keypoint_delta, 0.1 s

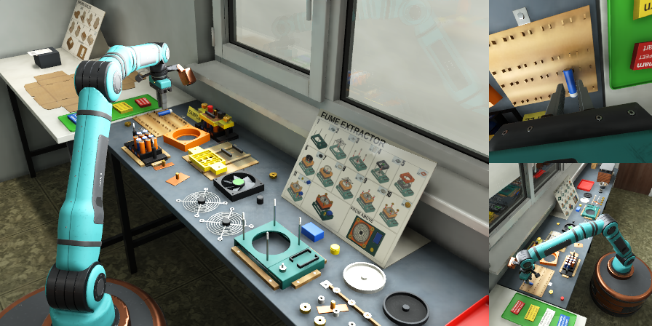R -359 842 1979, 0 100 0, -57 0 82, 23. Base. Camera 894, -1 49 87, 100 2 0

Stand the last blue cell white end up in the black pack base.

R500519499499500500500500500 B500500500
